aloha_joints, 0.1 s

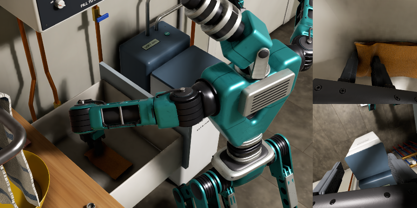R joints 103 52 -84 117 -75 101 -113, 380 -195 1018, 0 0 -100, 0 100 0, 94. L joints 69 53 -111 77 91 -57 127, 413 364 649, -14 -3 -99, -96 -22 14, 30. Torso joints 150. Camera -669 788 2041, 59 -38 -71, -54 -84 0
[1.207, 0.930, -1.931, 1.340, 1.584, -1.002, 2.221, 0.32, 1.801, 0.902, -1.468, 2.034, -1.312, 1.758, -1.978, 1.00, 0.150]

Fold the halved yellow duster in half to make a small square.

[1.204, 0.932, -1.930, 1.341, 1.584, -0.995, 2.220, 0.31, 1.801, 0.901, -1.468, 2.032, -1.312, 1.758, -1.978, 1.00, 0.150]
